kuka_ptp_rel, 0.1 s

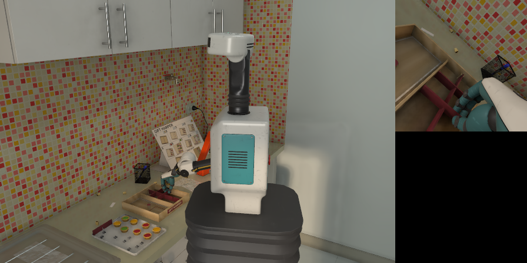R joints -14 50 84 33 -33 24, 387 -571 37, 7 -5 -100, 95 -30 8, 0, tips 15 40 125, 23 54 125, 6 52 126, -10 43 56, -22 41 51. Torso joints 438. Base. Camera -67 1010 860, 17 -94 -29, -98 -17 -2

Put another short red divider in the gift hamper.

PTP_REL {A1 0.19, A2 -0.33, A3 -0.47, A4 0.09, A5 0.23, A6 -0.51}
